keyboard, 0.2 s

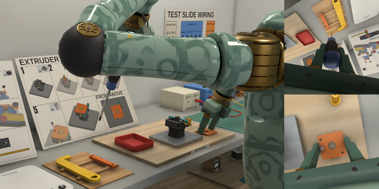R 241 423 1367, -28 92 27, 68 -1 73, 57. L -56 159 1001, -28 92 26, -95 -24 -19, 29. Base. Camera 450, 1 22 98, 100 -4 0

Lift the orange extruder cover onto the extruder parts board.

R> x10 L> x29
